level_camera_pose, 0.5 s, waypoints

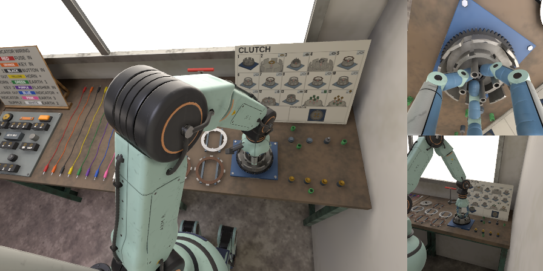R 50 749 314, 0 100 0, 15 0 99, 14, tips 0 -9 144, 17 8 145, -16 7 145. Base. Camera 810, -16 87 47, 98 18 0
R513687329500600500515500599014t500500500i500500500m500500500 B500500500

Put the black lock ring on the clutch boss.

R513687329500600500515500599026t500488502i502503501m498504502
